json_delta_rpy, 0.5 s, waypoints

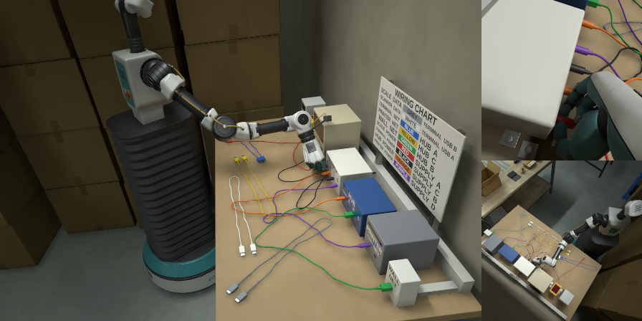R 435 -697 871, 40 -10 -91, -57 -81 -16, 1, tips 17 34 107, 19 55 109, 7 45 63, -10 43 56, -22 42 51. Base. Camera -417 -1487 1658, 43 73 -53, 83 -56 -10

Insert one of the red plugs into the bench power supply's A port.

{"arm": {"position": {"x": -0.5, "y": -0.1, "z": -0.5}, "rotation": {"roll": 0.2, "pitch": 0.0, "yaw": -0.1}, "grip": 0.14, "thumb": {"thumb_x": -0.3, "thumb_y": -7.1, "thumb_z": 0.7}, "index": {"index_x": -0.9, "index_y": 10.8, "index_z": -1.1}, "middle": {"middle_x": 0.0, "middle_y": -0.5, "middle_z": 5.5}, "ring": {"ring_x": 0.0, "ring_y": -2.5, "ring_z": 3.5}, "little": {"little_x": 0.5, "little_y": -1.5, "little_z": 2.5}}, "base": {"forward": -0.1, "left": 0.0, "turn_left": 0.0}}
